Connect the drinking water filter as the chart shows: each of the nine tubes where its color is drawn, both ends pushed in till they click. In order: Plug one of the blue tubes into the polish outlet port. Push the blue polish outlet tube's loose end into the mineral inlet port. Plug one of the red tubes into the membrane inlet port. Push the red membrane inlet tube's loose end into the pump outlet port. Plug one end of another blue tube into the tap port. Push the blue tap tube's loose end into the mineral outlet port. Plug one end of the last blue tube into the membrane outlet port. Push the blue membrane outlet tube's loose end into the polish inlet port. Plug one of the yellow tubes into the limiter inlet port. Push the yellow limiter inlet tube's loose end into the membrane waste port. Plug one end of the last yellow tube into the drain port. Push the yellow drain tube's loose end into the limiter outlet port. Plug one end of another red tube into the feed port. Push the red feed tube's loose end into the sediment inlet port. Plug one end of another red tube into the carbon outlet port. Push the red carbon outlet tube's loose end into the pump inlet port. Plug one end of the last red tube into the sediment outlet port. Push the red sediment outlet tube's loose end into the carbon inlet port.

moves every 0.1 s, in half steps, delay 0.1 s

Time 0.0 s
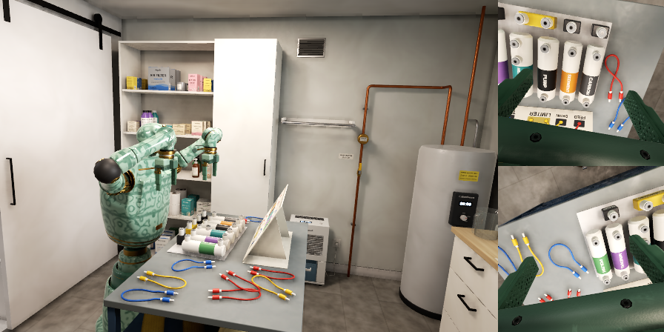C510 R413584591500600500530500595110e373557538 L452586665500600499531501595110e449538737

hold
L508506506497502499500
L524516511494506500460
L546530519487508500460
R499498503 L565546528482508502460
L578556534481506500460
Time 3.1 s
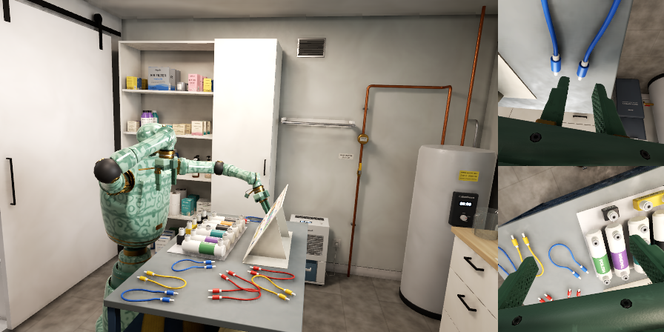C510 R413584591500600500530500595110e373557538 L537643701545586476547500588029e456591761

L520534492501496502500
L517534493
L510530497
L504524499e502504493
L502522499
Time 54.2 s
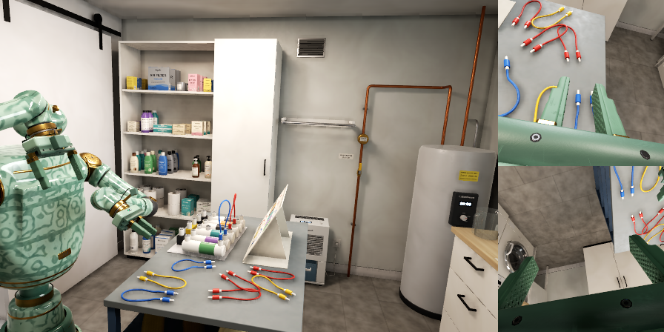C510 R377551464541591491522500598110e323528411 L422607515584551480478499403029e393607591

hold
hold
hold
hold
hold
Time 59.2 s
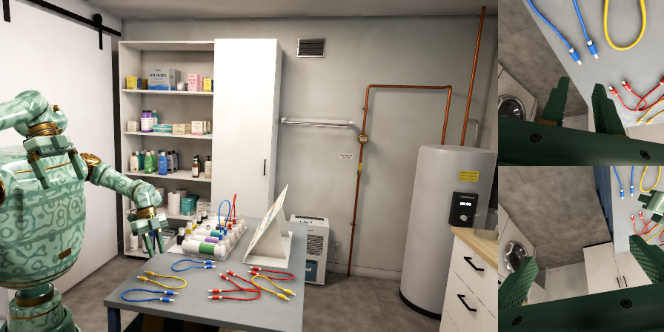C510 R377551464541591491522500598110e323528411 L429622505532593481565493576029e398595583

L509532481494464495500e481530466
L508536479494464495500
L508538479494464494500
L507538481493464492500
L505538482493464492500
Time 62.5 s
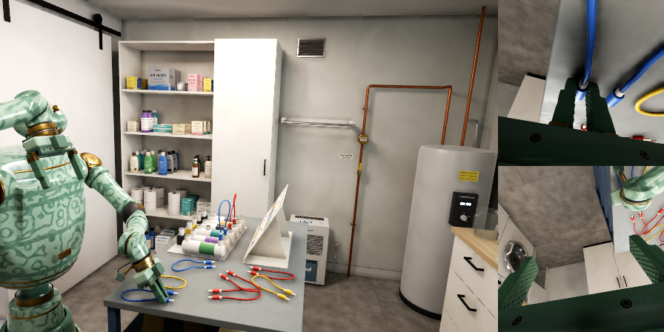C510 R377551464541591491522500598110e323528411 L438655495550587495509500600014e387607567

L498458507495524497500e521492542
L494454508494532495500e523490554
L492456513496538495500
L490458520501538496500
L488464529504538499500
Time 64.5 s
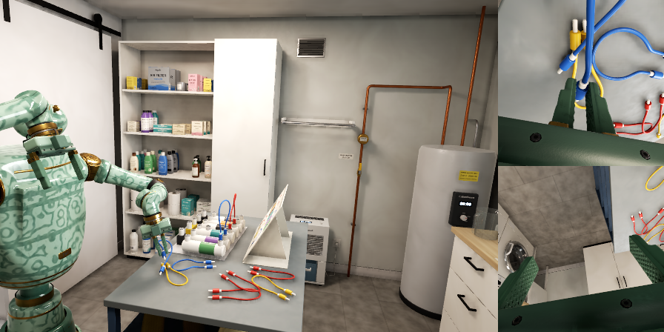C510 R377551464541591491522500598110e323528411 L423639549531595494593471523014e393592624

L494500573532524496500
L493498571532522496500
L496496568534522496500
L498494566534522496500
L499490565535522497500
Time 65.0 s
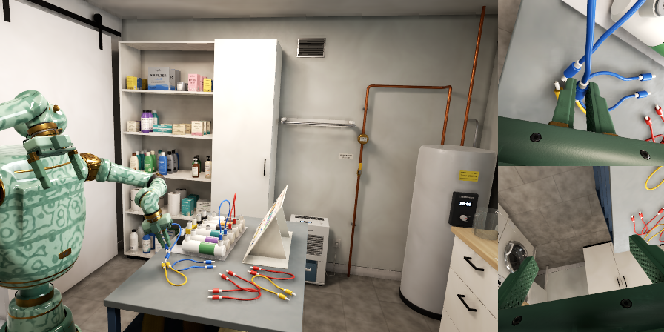C510 R377551464541591491522500598110e323528411 L422639566535593512594465497014e392588630

L499488565533522498500
L501486563532522496500
L502486560534522496500
L503482558534522496500
L503480558534520496500
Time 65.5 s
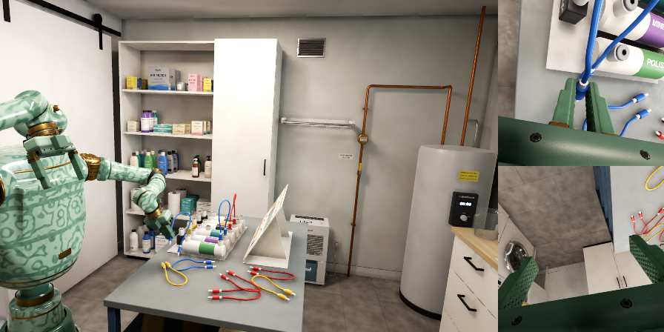C510 R377551464541591491522500598110e323528411 L422636584543584533588468465014e389583638

L505478557534520496500
L507476555534520496500
L508474552534518496500
L508470552534518496500
L509470550535518497500
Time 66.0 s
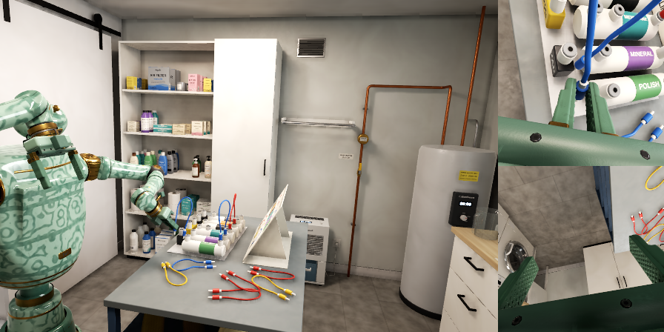C510 R377551464541591491522500598110e323528411 L424630597553571547579478443014e386580642

L511470547535518497500
L511472543534518496500e490484514
L510476539532516496500
L509490529520510498500
L506504519
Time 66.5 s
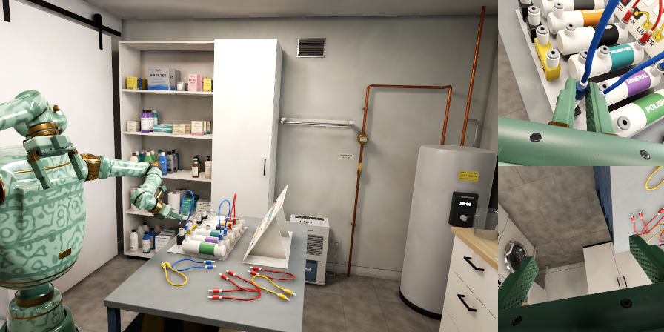C510 R377551464541591491522500598110e323528411 L427622610564552557568498426014e382577648

L503506510
L501504504500500500500
L500500500
hold
hold
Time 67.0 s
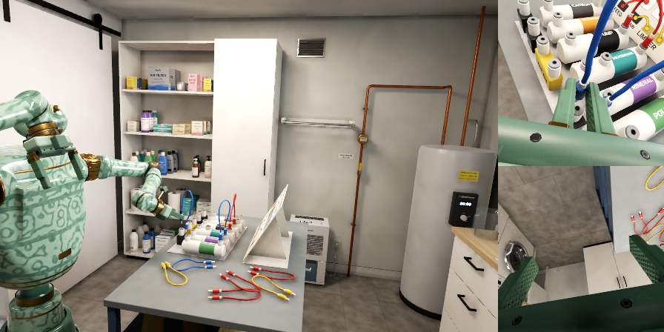C510 R377551464541591491522500598110e323528411 L428624611564551557567499426014e381577649

hold
L497510497
L498518492
L499520490
L500518492
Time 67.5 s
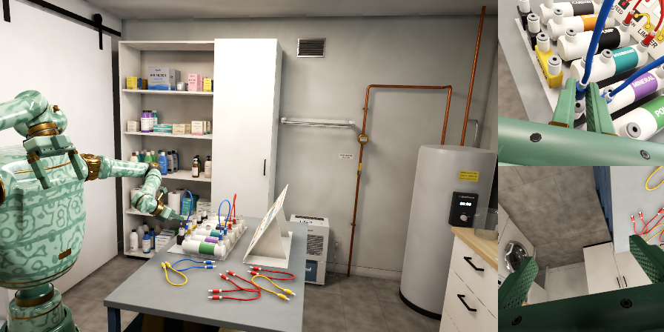C510 R377551464541591491522500598110e323528411 L427626610564551558567499426014e382579647

L501516497
L503514501
L503512501
L500512500
L500510500
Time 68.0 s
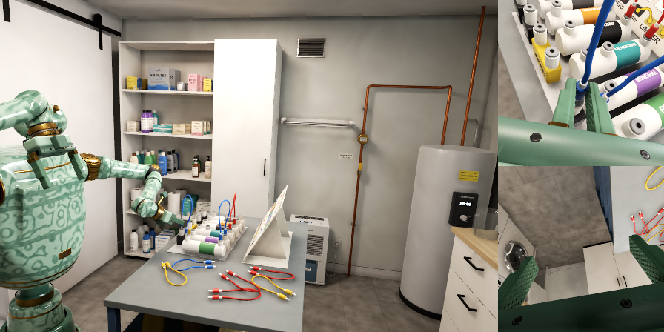C510 R377551464541591491522500598110e323528411 L428630610564551558567499426014e382581647

hold
hold
hold
L498510501
L498518501
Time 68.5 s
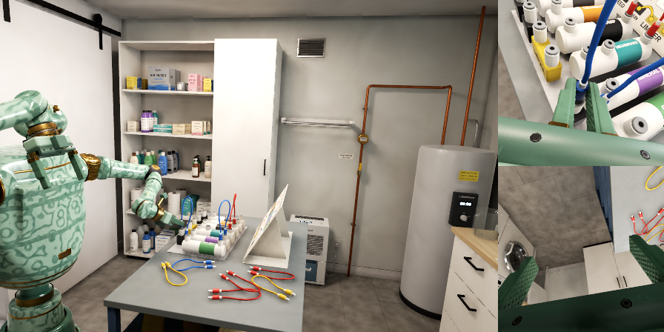C510 R377551464541591491522500598110e323528411 L428631610564551558567499426014e382581646

L498524501
L498528501
L498522501
L498520501
L498514501
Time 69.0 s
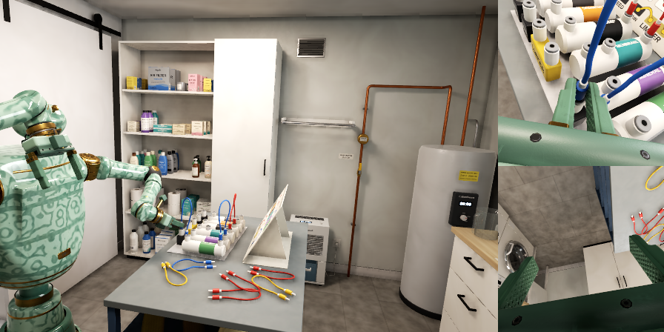C510 R376551464541591491522500598110e323528411 L428632610565548558567498426014e382583646

L498506501
L498504501
hold
hold
hold
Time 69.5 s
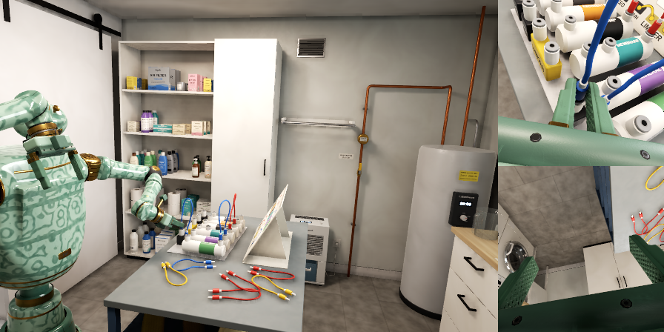C510 R377551464541591491522500598110e323528411 L428632610565550558567499426014e382582646

L498504501499498503512
hold
hold
hold
L491498492497500503500
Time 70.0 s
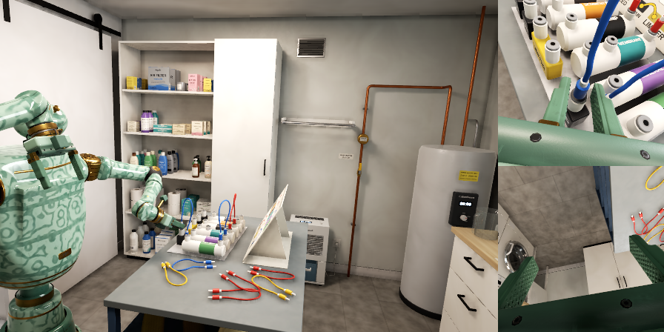C510 R377551464541591491522500598110e323528411 L428633610564551558568499426026e382582646

L481500481492500509500
L480512471490498514500
L491528465487494519500
L508528464488490516500
L525508467495484506500e539492452
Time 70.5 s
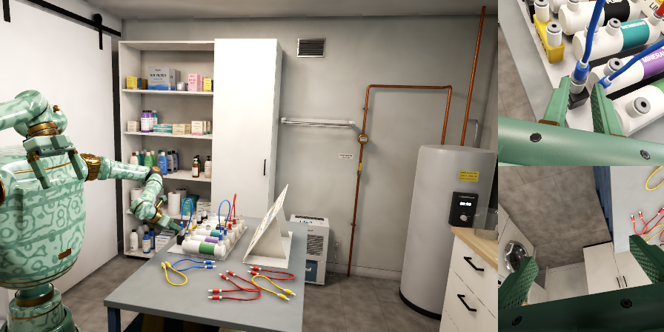C510 R377551464541591491522500598110e323528411 L425636605558560555569500428026e385583643

L531490473503484497500e543480449
L527484485505488494500e532478461
L515488495503494495500e515484481
L506494500
hold
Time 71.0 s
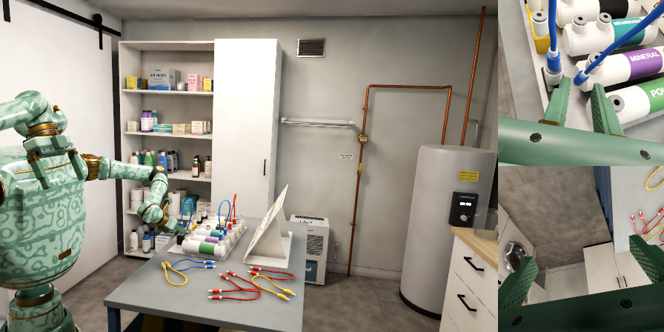C510 R377551464541591491522500598110e323528411 L431635599551560561577500436026e393579633

hold
hold
L503502503506506505500
L506506506512512511500
L509510508515516514500
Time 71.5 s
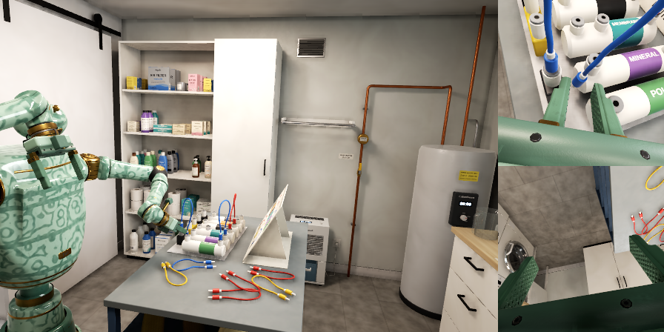C510 R377551464541591491522500598110e323528411 L432636600552559562574506433026e392580633

L509510508515516514500
L512512511512514511500
L513514515508508506500
L511514515503504503500
L510510512
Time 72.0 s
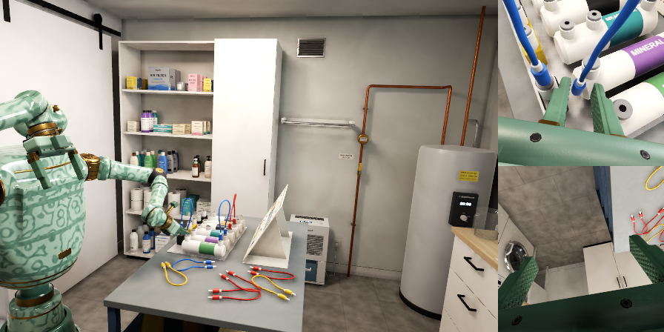C510 R377551464541591491522500598110e323528411 L435639602552558562566518427026e391582634

L506506506
hold
hold
L498500501500500500474
hold
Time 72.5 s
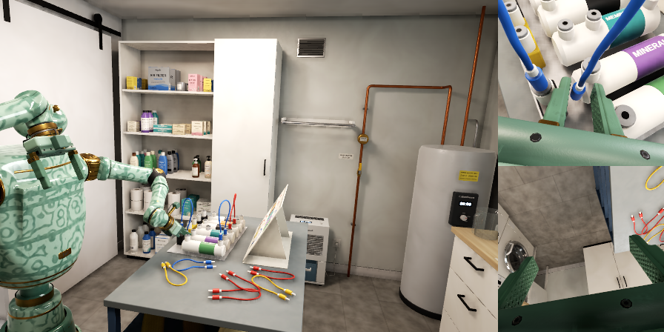C510 R377551464541591491522500598110e323528411 L436640604553558562566518427017e390583635

hold
L500498500
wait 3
L498482501
L501466504499498498500
L513454515496492495500
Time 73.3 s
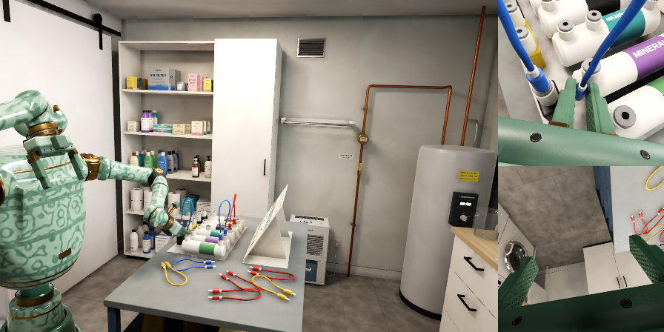C510 R377551464541591491522500598110e323528411 L436638604553558562566518427014e390581636

L525450526491486490500
L526450523488486487500
L520454517488488487500
L513464508490492488500
L508476504493494492500
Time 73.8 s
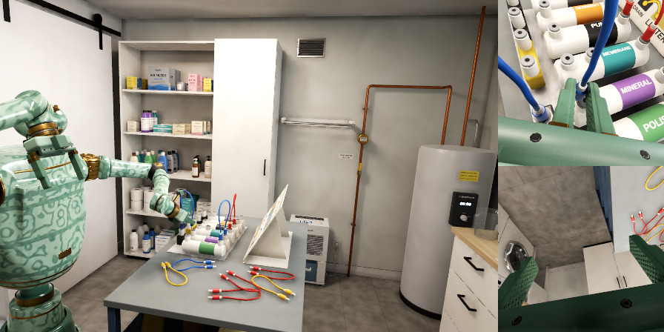C510 R377551464541591491522500598110e323528411 L441627608551559562574507433014e389577640

L503488501
L501494502
hold
L500500500498500501500
hold
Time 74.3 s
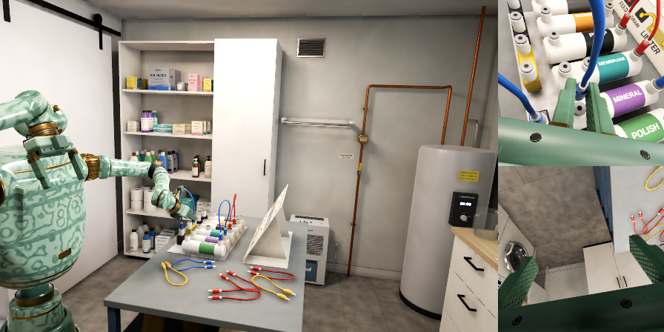C510 R377551464541591491522500598110e323528411 L442623609552559561576502435014e388575641

hold
L498506494499500498500
L498514488499500496500
L498518488
L499518490497500499500
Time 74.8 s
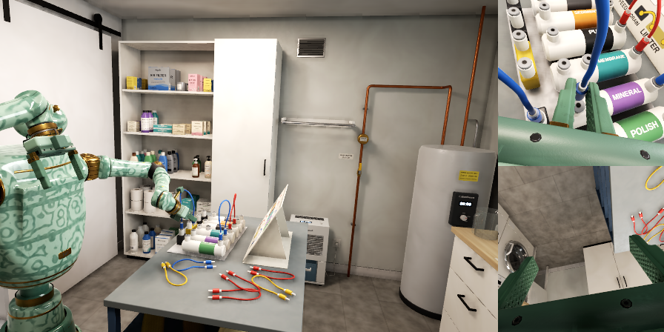C510 R377551464541591491522500598110e323528411 L442626607553559561576500435014e389577640

L501514496
L502510499
L501508502
L501508502
L500508500
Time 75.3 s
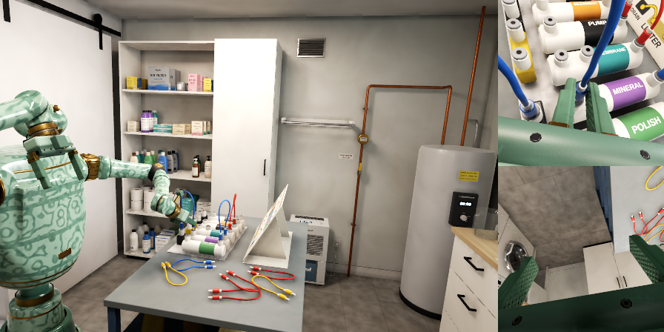C510 R377551464541591491522500598110e323528411 L442629607553560560576499435014e389578639

L500508500
hold
hold
hold
L500512500
L500522500
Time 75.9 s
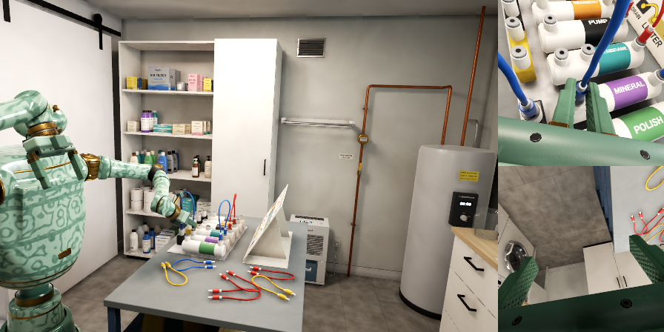C510 R377551464541591491522500598110e323528411 L442630607553559561576499435014e389579639

L500524500
L498528501
hold
hold
L498510501
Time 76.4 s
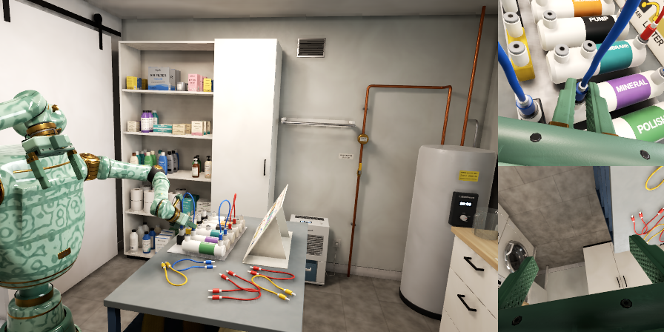C510 R376551464541591491522500598110e323528411 L443632607554558561576499435014e389580638

L498504501
L498502501
hold
hold
L498502501500500500515
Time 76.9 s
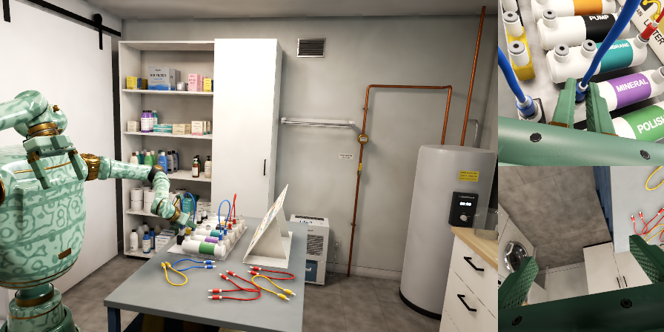C510 R377551464541591491522500598110e323528411 L443632607553559560576499435014e389580639

hold
hold
L500498500
L493490492
L483478478
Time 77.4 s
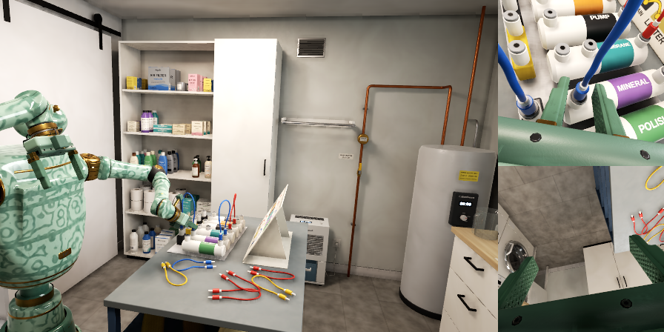C510 R377551464541591491522500598110e323528411 L442632607553559561576499435029e389580639

L475470466495498497500
L472468458490494495500
L483478459484490490500
L501494462479484486500
L512506465474478483500
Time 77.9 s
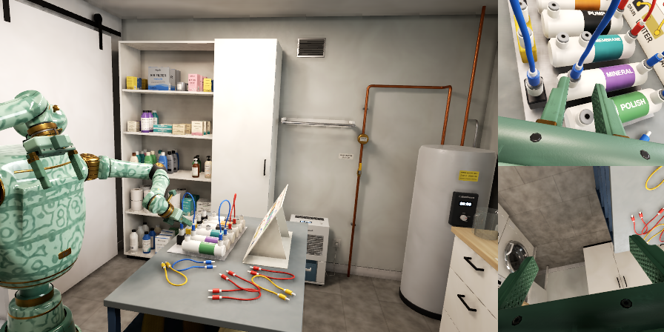C510 R377551464541591491522500598110e323528411 L437626597554562558578489439029e392577635

L518512463473476481500
L518514463474476483500
L518514463474478483500
L518514463474476485500
L518514463474474485500
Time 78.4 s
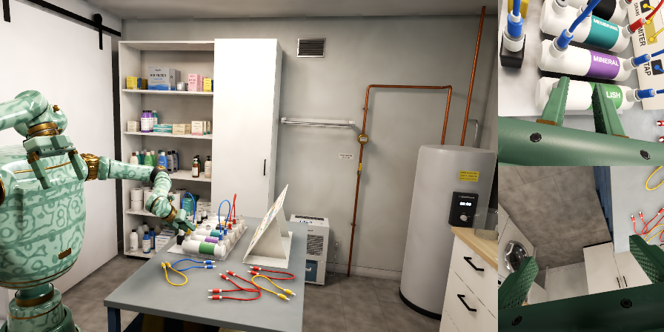C510 R377551464541591491522500598110e323528411 L442630587552567554585464463029e396578628

L516512466474474485500
L515514468474474485500
L513514469473474487500
L514514471473474487500
L514512471474474485500
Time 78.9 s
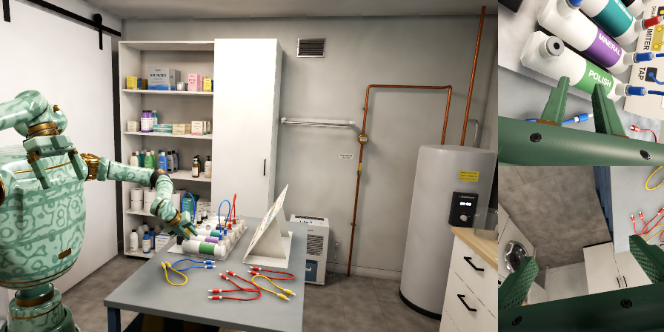C510 R377551464541591491522500598110e323528411 L447634578547574548585447498029e399582619

L514510471475474487500
L513510473475474487500
L513512475475472487500
L511512476475472487500
L510510478476472489500
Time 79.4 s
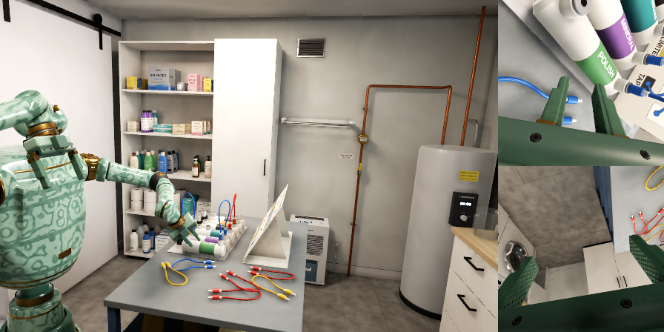C510 R377551464541591491522500598110e323528411 L450637571545578543575441529029e400584615

L510506478476472489500
L510506478473472487500
L510508480473474487500
L509506481476474489500
L509504482476472489500
